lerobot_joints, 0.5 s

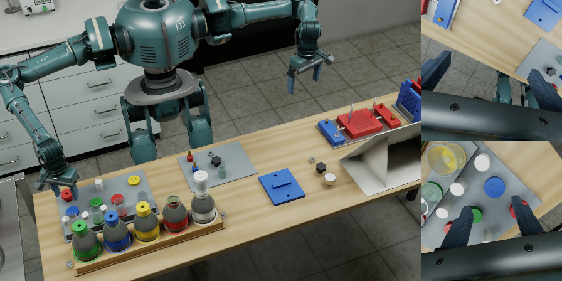R joints 74 80 -94 99 84 -71 54, 392 -449 915, 0 0 -100, -56 -83 0, 56. L joints 106 84 -91 110 -83 102 -136, 371 420 1120, 1 0 -100, 29 -96 1, 110. Torso joints 469. Base. Camera 1576 -302 2169, -69 22 -69, 33 94 -3
{"right_j1.pos": 73.8, "right_j2.pos": 79.9, "right_j3.pos": -93.7, "right_j4.pos": 99.5, "right_j5.pos": 83.8, "right_j6.pos": -71.3, "right_j7.pos": 54.5, "right_grip.pos": 51, "left_j1.pos": 105.5, "left_j2.pos": 84.0, "left_j3.pos": -91.0, "left_j4.pos": 110.2, "left_j5.pos": -83.4, "left_j6.pos": 102.4, "left_j7.pos": -136.1, "left_grip.pos": 100, "t1.pos": 469.1, "forward.pos": 0.0, "left.pos": 0.0, "turn_left.pos": 0.0}

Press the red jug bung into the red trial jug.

{"right_j1.pos": 64.9, "right_j2.pos": 88.0, "right_j3.pos": -98.3, "right_j4.pos": 107.2, "right_j5.pos": 78.4, "right_j6.pos": -58.3, "right_j7.pos": 56.2, "right_grip.pos": 51, "left_j1.pos": 105.5, "left_j2.pos": 84.0, "left_j3.pos": -91.0, "left_j4.pos": 110.2, "left_j5.pos": -83.5, "left_j6.pos": 102.4, "left_j7.pos": -136.1, "left_grip.pos": 100, "t1.pos": 469.1, "forward.pos": 0.0, "left.pos": 0.0, "turn_left.pos": 0.0}
